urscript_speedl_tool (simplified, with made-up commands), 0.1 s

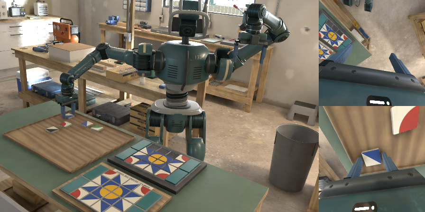R -463 725 1611, -1 100 0, -56 0 -83, 57. L 415 292 1354, 0 100 -1, 100 0 5, 110. Base. Camera 750, 3 37 93, 100 -7 0

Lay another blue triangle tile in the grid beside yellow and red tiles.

right: speedl(in_tool([0.000, 0.000, 0.000, 0.00, 0.00, 0.00]), a=5)
right: rq_move(152)
left: speedl(in_tool([0.000, 0.000, 0.000, 0.00, 0.00, 0.00]), a=5)
left: rq_move(0)
set_base([0.000, 0.000, 0.00])
